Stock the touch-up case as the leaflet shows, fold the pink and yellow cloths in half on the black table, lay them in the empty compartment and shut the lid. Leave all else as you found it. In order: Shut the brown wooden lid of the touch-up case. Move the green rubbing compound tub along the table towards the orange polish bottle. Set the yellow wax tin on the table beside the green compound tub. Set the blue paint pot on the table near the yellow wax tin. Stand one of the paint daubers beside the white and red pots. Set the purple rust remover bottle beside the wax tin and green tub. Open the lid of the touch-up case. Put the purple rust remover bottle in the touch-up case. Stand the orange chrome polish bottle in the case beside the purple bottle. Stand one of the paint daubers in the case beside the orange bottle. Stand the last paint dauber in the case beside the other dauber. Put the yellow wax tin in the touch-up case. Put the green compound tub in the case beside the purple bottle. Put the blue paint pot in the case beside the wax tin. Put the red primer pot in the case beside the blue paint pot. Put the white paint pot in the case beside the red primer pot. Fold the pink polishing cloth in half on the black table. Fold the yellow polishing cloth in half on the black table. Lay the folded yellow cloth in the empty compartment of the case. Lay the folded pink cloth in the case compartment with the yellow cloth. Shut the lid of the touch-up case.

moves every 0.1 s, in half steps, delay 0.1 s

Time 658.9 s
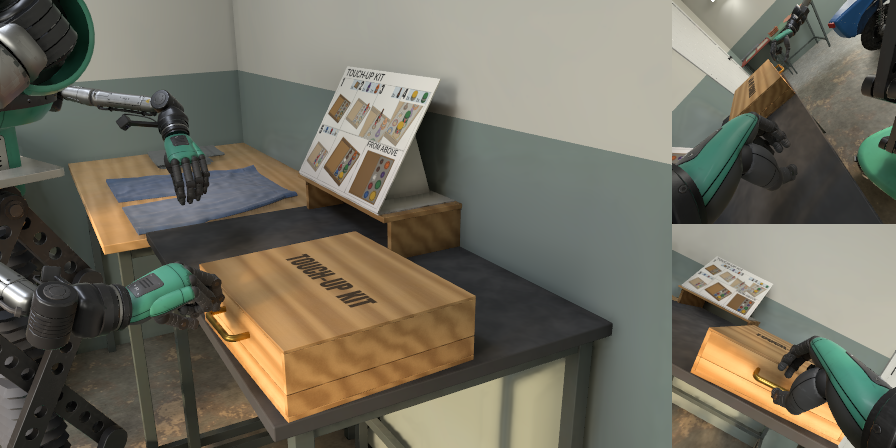C518 R447602465540575553567436539025t515527624i521569625m504565625r490540566l479539559e350547463 L415594589506599487457514589027t515474624i521432625m504433625r487432621l472430609e327539644

R478484489e486474490
R486488494
hold
hold
hold
hold
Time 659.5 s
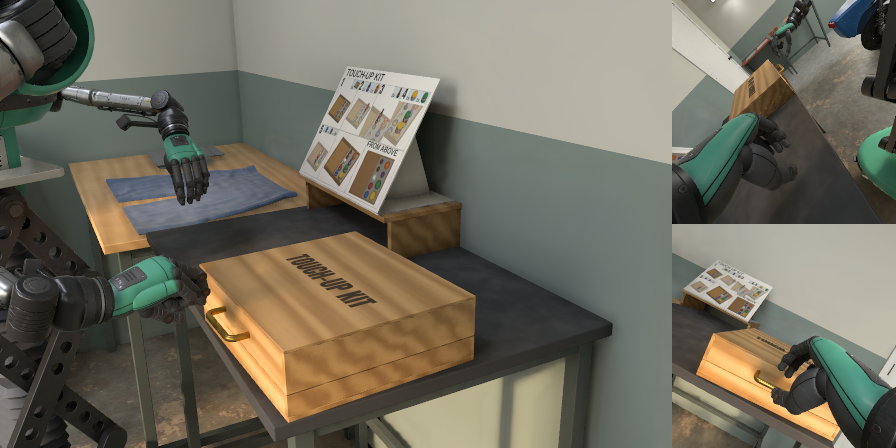C518 R444599463540574553567436539025t515527624i521569625m504565625r490540566l479539559e347542461 L415594589506599487457514589027t515474624i521432625m504433625r487432621l472430609e327539644

hold
R498496498t500493500i503504500m502509500 Lt500506500i500494500m500494500r500494500l500494500
R498492494t500487500i503510500m502514500e500488490 Lt500511500i500489500m500488500r500489500l500489500
R496488488t500483500i502514500m502518500e500484488 Lt500516500i500484500m500484500r500485500l500485500
R494484486t500483500i501516500m501517500e498486490 Lt500517500i500483500m500483500r500485500l500485499
R491478482t500488500i500512500m500512500 Lt500513500r500488500l500490499
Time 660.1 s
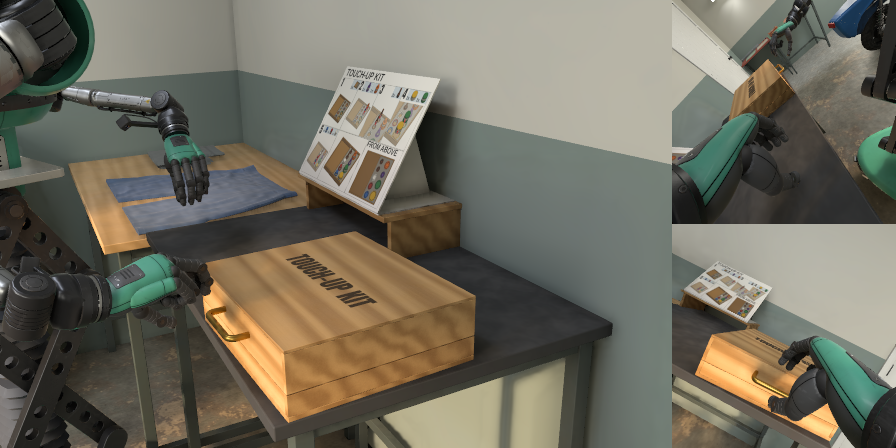C518 R443597461540574553567436539054t515512624i524582625m506582625r490540566l479539559e347540459 L415594589506599487457514589054t515487625i521418625m504418625r487418621l472416609e327539644

R491476482
R491476482
R491478482 Ll500499500
R491476480
R493476480
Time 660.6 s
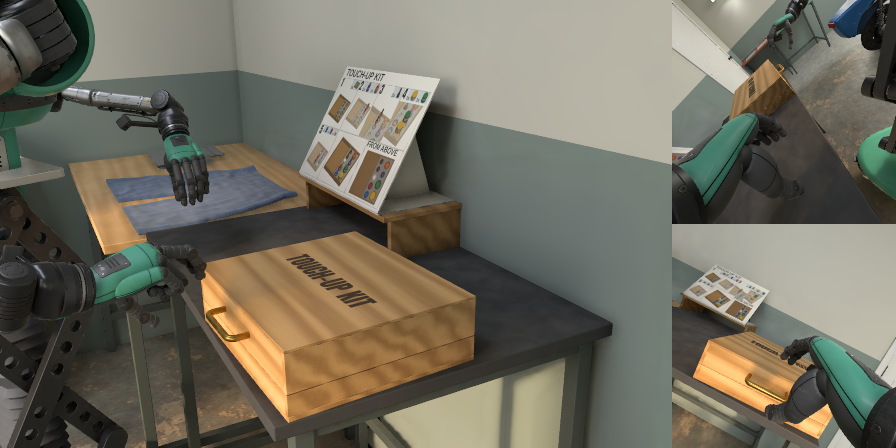C518 R441591457541575553567436539072t515503624i524591625m506590625r490540566l479539559e345537458 L415594589506599487457514589073t515498625i521410625m504410625r487409621l472407608e327539644

R493480482e498498500
R494482484e498500502
R494488490e500502502
R496490494500498500500
hold
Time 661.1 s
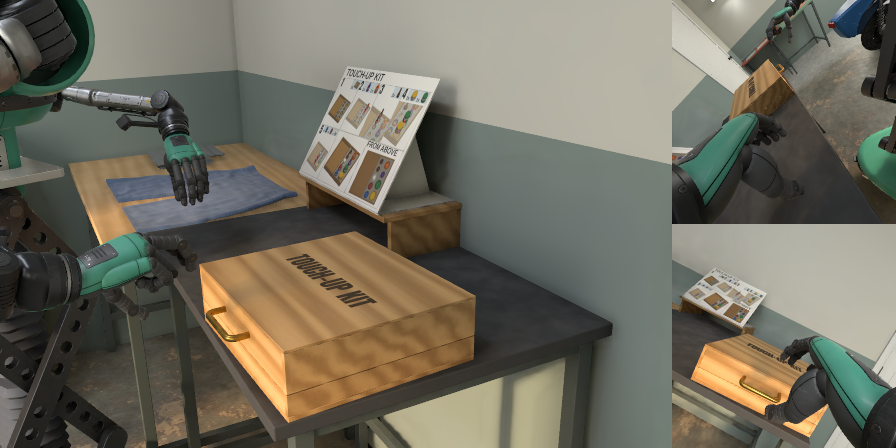C518 R439587453540574553567436539072t515503624i524591625m506591625r490540566l479539559e344535458 L415594589506599487457514589073t515498625i521410625m504410625r487409621l472407608e327539644

hold
hold
hold
hold
hold
